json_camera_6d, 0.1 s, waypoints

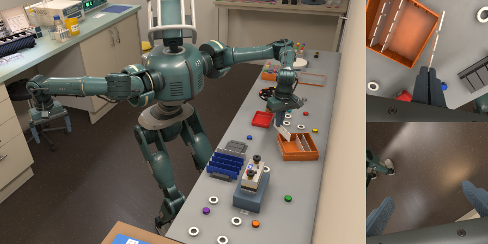R -497 46 1291, 5 83 55, -82 35 -46, 110. L 396 5 1383, 4 83 56, -96 18 -21, 1. Base. Camera 915, -5 -83 -55
{"right": {"position": [-0.497, 0.046, 1.291], "rotation": [0.573, 0.426, -0.700, -0.818, 0.349, -0.458], "gripper": 0.110}, "left": {"position": [0.396, 0.005, 1.383], "rotation": [0.270, 0.528, -0.806, -0.962, 0.178, -0.205], "gripper": 0.001}, "base": [0.000, 0.000, 0.000]}

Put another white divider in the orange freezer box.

{"right": {"position": [-0.497, 0.046, 1.291], "rotation": [0.573, 0.427, -0.699, -0.818, 0.349, -0.458], "gripper": 0.110}, "left": {"position": [0.446, 0.005, 1.388], "rotation": [0.065, 0.556, -0.828, -0.997, 0.074, -0.029], "gripper": 0.000}, "base": [0.000, 0.000, 0.001]}
